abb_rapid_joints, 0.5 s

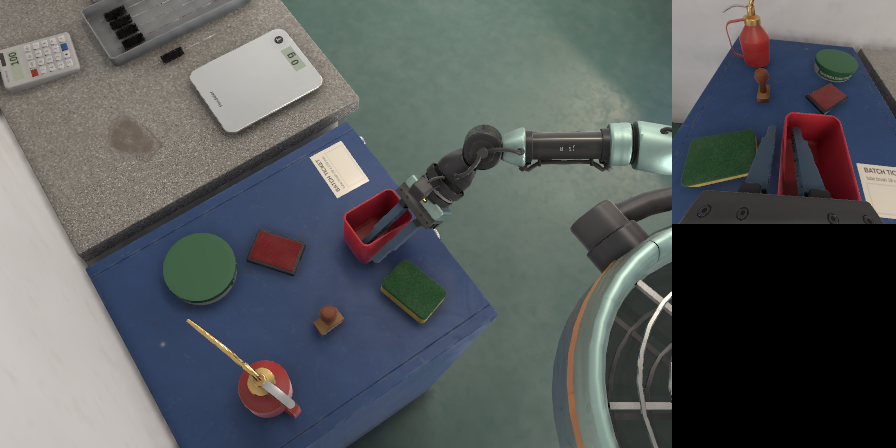R joints 41 75 -103 87 -60 44 -64, 507 223 61, 1 77 -64, 100 -1 0, 22. Torso joints 611. Camera 235 485 1020, 33 -22 -92, -55 -83 0
MoveAbsJ [40.9,74.6,-103.1,87.2,-60.1,43.8,-63.9], vmax, fine, tool0;
g_MoveTo 21.7;
Set_torso [611.1];

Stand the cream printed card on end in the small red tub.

MoveAbsJ [46.0,80.5,-99.6,91.4,-57.3,48.4,-61.2], vmax, fine, tool0;
